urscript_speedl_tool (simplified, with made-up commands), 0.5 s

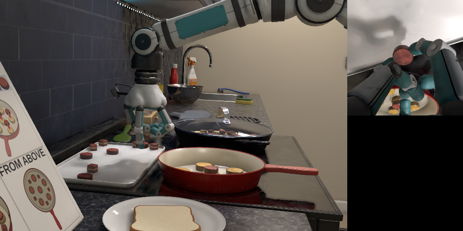R -67 224 1045, -1 100 0, 100 0 10, 39, tips 0 28 100, 22 -6 147, 16 22 108, -16 22 108, -22 -7 147. Base. Camera 282, 1 15 99, 100 -4 0

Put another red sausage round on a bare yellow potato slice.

speedl(in_tool([-0.073, 0.137, -0.067, 0.00, 0.00, 0.00]), a=5)
rq_move(192)
set_thumb([0.000, 0.000, 0.000])
set_index([0.000, 0.000, 0.000])
set_middle([0.000, 0.000, 0.000])
set_ring([0.000, 0.000, 0.000])
set_little([0.000, 0.000, 0.000])
set_base([0.000, 0.000, 0.000])
